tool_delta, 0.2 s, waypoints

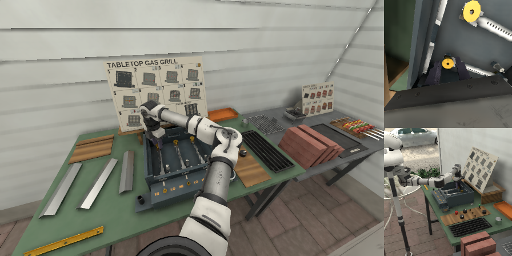R -190 509 501, 0 100 0, 80 0 -61, 36. Base. Head -19 38. Camera 1442, 0 62 79, 100 0 0

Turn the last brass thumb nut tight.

R500500499500500439500 B501500500
